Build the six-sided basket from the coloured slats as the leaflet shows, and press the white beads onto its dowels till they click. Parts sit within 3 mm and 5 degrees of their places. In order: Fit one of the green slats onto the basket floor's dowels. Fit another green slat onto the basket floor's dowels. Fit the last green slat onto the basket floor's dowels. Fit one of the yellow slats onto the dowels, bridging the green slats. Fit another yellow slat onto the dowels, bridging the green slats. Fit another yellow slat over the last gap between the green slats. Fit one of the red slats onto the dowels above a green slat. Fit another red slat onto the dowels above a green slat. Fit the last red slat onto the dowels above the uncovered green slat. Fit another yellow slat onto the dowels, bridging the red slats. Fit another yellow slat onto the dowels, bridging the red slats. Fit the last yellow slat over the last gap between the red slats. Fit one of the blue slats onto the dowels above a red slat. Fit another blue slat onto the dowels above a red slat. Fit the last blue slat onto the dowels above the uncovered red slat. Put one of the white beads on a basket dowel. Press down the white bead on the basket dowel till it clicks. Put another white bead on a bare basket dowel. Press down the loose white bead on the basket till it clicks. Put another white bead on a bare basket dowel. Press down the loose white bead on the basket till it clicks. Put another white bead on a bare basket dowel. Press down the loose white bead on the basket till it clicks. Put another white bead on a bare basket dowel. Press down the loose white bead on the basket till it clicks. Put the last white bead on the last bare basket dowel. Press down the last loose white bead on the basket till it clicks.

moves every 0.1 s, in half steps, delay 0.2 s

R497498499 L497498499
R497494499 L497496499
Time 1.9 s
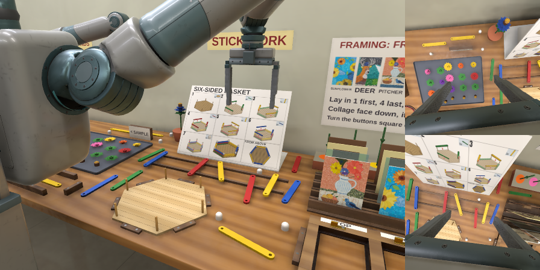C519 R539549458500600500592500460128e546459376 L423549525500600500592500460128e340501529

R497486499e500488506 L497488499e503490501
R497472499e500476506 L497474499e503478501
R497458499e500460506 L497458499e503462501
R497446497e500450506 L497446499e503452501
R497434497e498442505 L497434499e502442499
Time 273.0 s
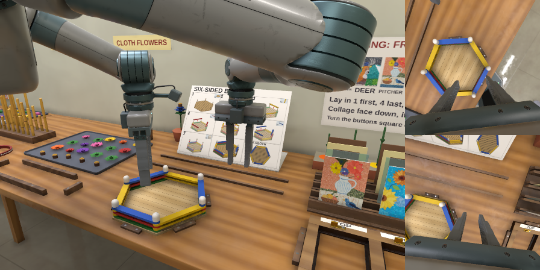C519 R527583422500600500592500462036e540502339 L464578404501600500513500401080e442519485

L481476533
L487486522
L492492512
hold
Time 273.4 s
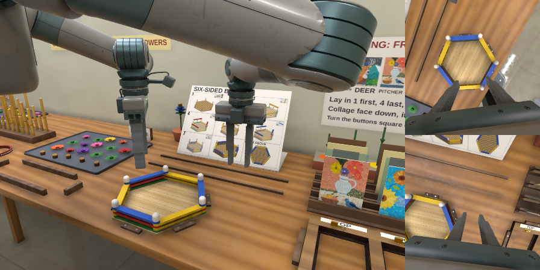C519 R527583421500600500592500462036e540502338 L461573411500600500513500401080e439514492

hold
hold
hold
hold
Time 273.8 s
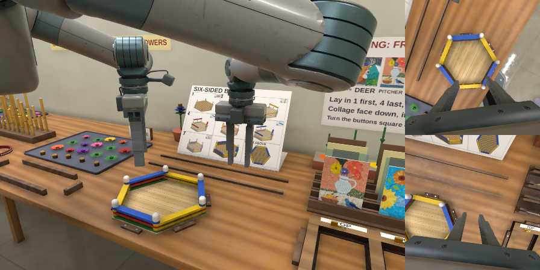C519 R527583421500600500592500462036e540502338 L461573412500600500513500401080e439514493

hold
hold
hold
hold
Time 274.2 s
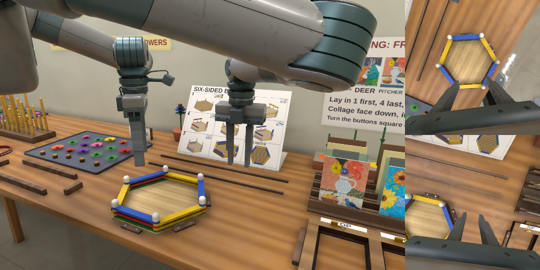C519 R527583421500600500592500462036e540502338 L461573412500600501513501401080e439514493

hold
hold
hold
hold
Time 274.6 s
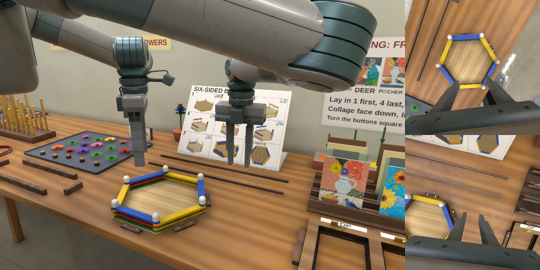C519 R527583421500600500592500462036e540502338 L461573412500600501513501401080e439514493

done
